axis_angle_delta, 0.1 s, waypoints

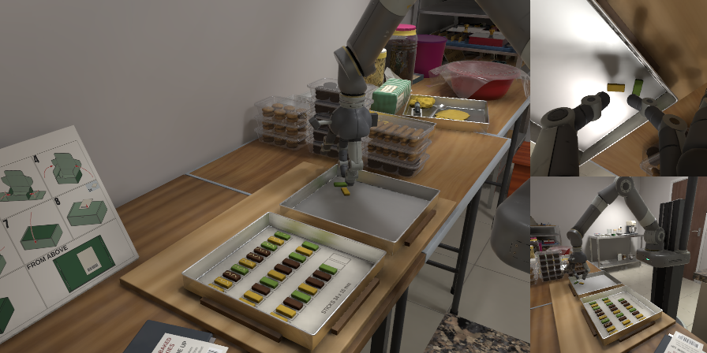R 590 -77 70, -1 1 -100, 78 -63 -2, 26, tips 0 -26 176, 30 125 157, 0 24 178, -30 125 157. Camera -60 897 608, 63 -65 -43, -72 -69 -1

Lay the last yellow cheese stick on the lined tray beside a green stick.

position: 0.0 0.0 -0.1; rotation: -0.45 -0.80 -0.40 0.4; gripper: 2.6; thumb: 0.0 0.0 0.1; index: 0.0 -0.1 0.0; middle: 0.0 0.0 0.0; ring: 0.0 0.0 0.0
